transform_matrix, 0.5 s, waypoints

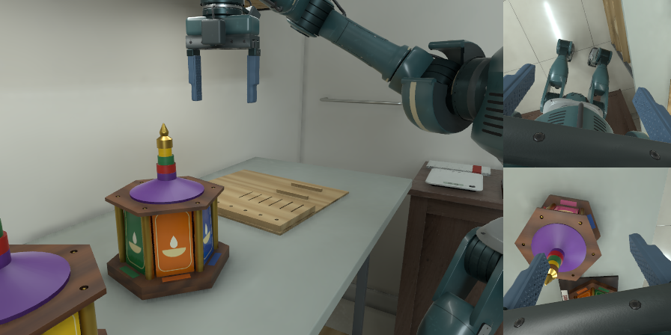R 489 -312 305, 0 0 -100, -66 75 0, 90. L 352 26 451, 0 0 -100, 0 -100 0, 110. Base. Camera 749 263 345, -46 -85 -26, -88 48 1
right matrix: -0.747 -0.665 -0.001 0.489 -0.665 0.747 -0.002 -0.312 0.002 -0.001 -1.000 0.305; gripper: 0.090
left matrix: 1.000 0.000 0.000 0.352 0.000 -1.000 0.000 0.026 0.000 0.000 -1.000 0.451; gripper: 0.110
base: 0.000 0.000 0.000

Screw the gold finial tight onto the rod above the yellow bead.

done
